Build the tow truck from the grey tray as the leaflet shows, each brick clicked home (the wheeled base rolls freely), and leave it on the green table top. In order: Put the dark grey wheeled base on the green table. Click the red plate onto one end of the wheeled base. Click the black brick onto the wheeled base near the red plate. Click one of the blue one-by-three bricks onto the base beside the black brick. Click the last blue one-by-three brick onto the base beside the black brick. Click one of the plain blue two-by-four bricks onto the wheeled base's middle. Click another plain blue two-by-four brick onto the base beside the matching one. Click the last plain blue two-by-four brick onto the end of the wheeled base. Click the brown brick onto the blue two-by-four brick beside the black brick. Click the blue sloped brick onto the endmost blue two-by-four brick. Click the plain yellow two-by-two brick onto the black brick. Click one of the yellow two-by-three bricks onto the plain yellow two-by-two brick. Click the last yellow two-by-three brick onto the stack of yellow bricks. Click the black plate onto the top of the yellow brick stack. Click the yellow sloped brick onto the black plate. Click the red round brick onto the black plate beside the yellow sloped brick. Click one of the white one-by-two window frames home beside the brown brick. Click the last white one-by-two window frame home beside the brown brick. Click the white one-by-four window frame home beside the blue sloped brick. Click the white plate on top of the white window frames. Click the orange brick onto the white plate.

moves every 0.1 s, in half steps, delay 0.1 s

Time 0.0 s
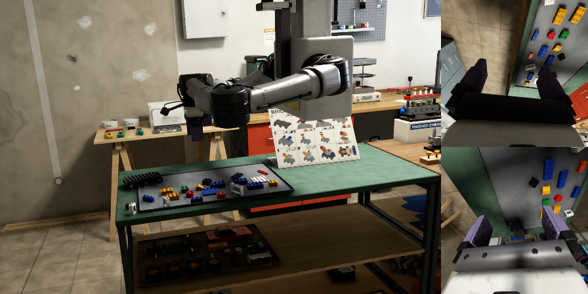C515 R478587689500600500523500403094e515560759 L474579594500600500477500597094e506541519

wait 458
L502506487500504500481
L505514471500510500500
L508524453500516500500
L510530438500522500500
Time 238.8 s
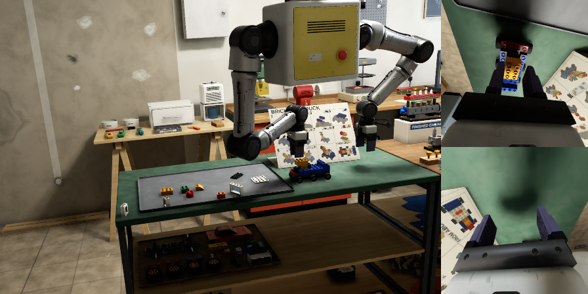C515 R659628700500600500522500403077e712520703 L573624669500600500477500597036e517594615

L393508482500502500500e411482459
L395508481e411478459
L395508481e414472460
L395508481e416466460
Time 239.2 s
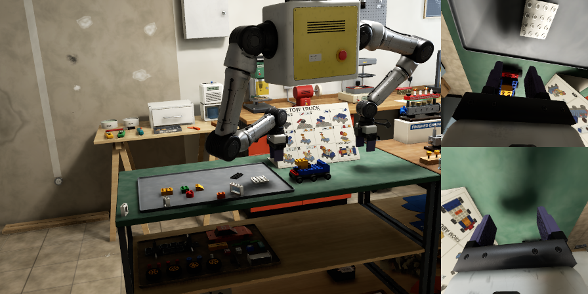C515 R659628700500600500522500403077e712520703 L550625665500600500478500598043e498590606

L396510483e416460460
L395510481e418454461
L395508481
L395508481500502500500
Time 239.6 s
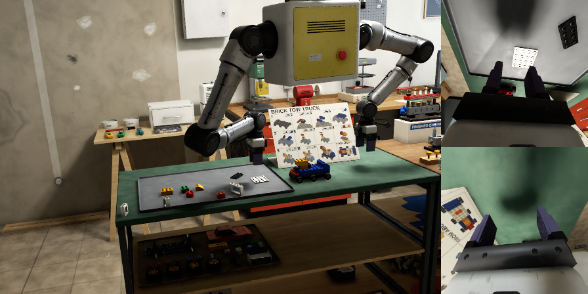C515 R659628700500600500522500403077e712520703 L528627661500600500478500598043e480582598

L396508483
L396510483e433438469
L397514480e436436472
L395516481
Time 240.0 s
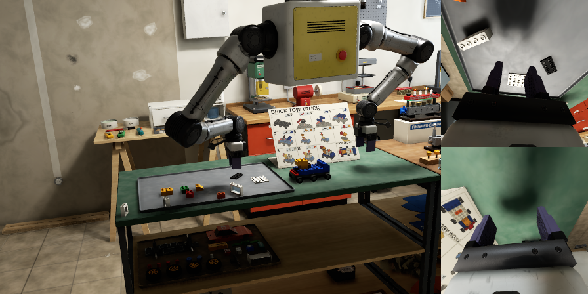C515 R659628700500600500522500403077e712520703 L506629657500600500479500598043e465570590

L397516480
L398516482501502502500
L396516483
L395516481
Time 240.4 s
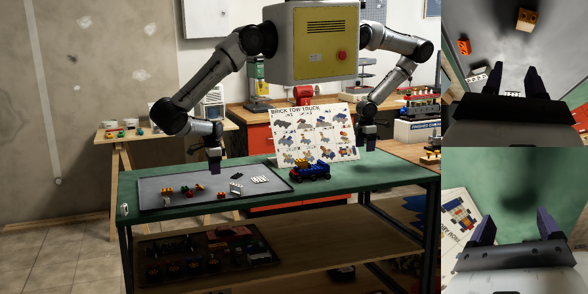C515 R659628700500600500522500403077e712520703 L484632653500600500480500598043e455557584

L397516480
L398516482
L398516482
L398516482e478466505
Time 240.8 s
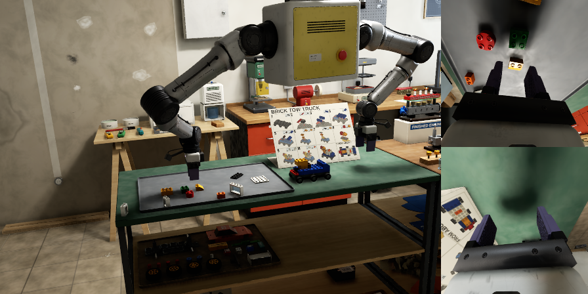C515 R659628700500600500522500403077e712520703 L462636649500600500480500598043e448547582

L402516483500502500500
L415514485
L438514489
L462516493
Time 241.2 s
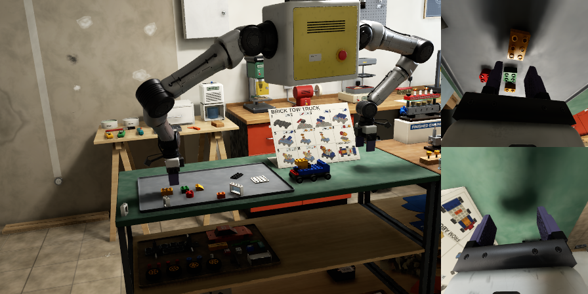C515 R659629700500600500522500403077e712520703 L442639646500600500480500598043e445541582

L480514496
L493508498
hold
hold
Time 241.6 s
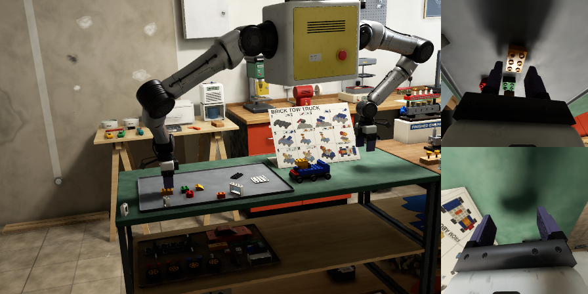C515 R659628700500600500522500403077e712520703 L438641645500600500480500598043e445542583

L500516500
L502530499498498501500
L502532499
L500526500
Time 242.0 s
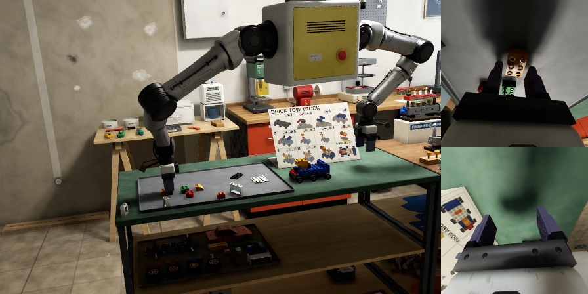C515 R659629700500600500522500403077e712520703 L439645645500600500480500598043e446545584

L500520500
L500516500
hold
hold
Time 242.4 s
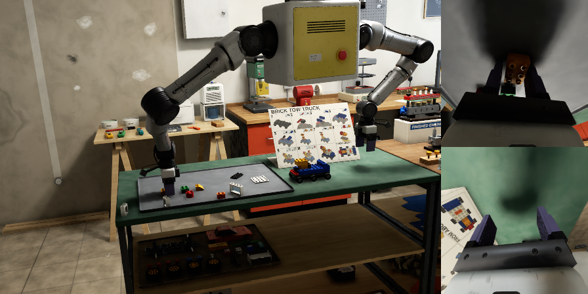C515 R659628700500600500522500403077e712520703 L439649645500600500480500598043e448549585

hold
L500500500500500500460
L500500500500500500460
L500500500500500500460
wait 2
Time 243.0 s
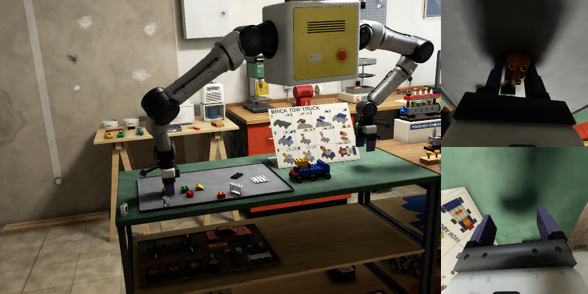C515 R659628700500600500522500403077e712520703 L439649645500600500480500598043e448549585

L500500500500500500465
hold
hold
L502492499
L504478501
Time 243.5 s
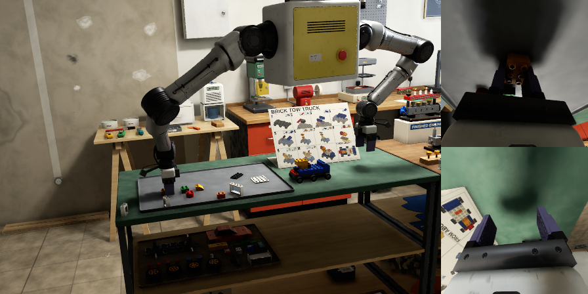C515 R659628700500600500522500403077e712520703 L439649645500600500480500598031e448549585

L518466503
L540458506
L567460512
L589470516
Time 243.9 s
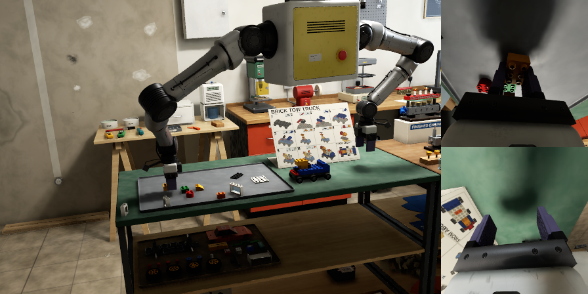C515 R659629700500600500522500403077e712520703 L443643646499600500480500598031e446545583

L603478520
L607482520
L609484520500498500500
L609486518
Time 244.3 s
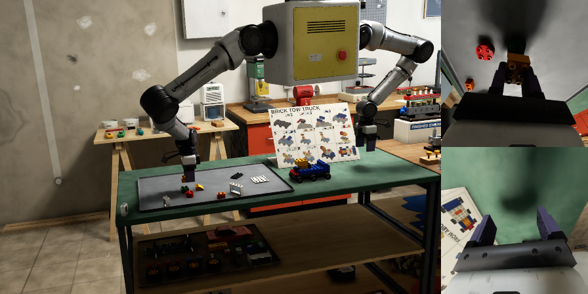C515 R659629700500600500522500403077e712520703 L463637650499600500480500598031e449548582

L609484518e527544512
L607484518
L605484521
L607484520
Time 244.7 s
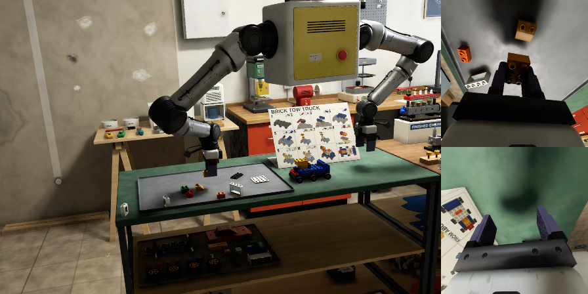C515 R659628700500600500522500403077e712520703 L486634654499600500479500598031e455557584

L607484520
L607484518e555560528
L609486518499498498500e559558534
L607488518e566558536
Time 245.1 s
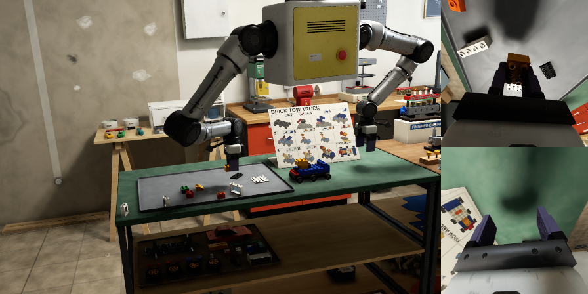C515 R659629700500600500522500403077e712520703 L509630658499600500479500598031e466571590

L607488520e573558538
L609488520e577554538
L609486520e580548541
L607488518e584542540
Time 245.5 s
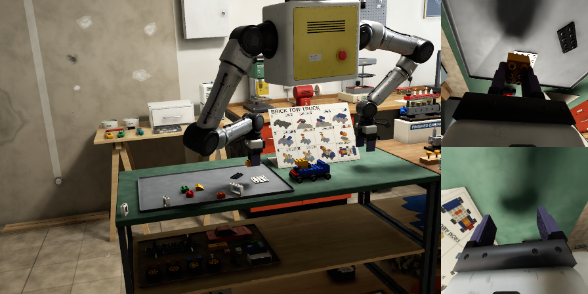C515 R659629700500600500522500403077e712520703 L532628662500600499478501598031e481583598

L607488518e587536541
L607488518e589532541
L607486518e589526543
L605488519502498499500e589520541
